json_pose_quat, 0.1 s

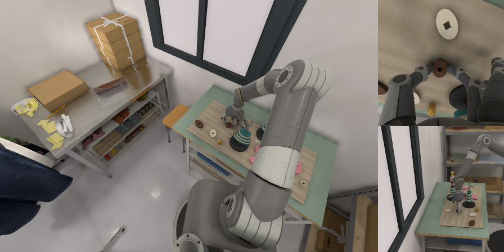R 638 0 32, 1 1 -100, -21 -98 -1, 33, tips 0 -32 176, 30 117 163, 0 24 177, -30 118 162. Base. Camera 9 171 869, 55 11 -83, 19 -98 0
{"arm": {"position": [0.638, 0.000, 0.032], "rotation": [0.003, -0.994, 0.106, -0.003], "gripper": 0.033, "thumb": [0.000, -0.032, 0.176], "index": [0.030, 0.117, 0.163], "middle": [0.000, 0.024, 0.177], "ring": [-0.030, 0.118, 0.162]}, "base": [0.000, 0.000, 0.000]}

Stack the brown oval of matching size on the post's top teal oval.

{"arm": {"position": [0.637, -0.004, 0.029], "rotation": [-0.003, -0.994, 0.106, -0.002], "gripper": 0.018, "thumb": [0.000, -0.022, 0.173], "index": [0.030, 0.109, 0.169], "middle": [0.000, 0.016, 0.174], "ring": [-0.030, 0.110, 0.168]}}
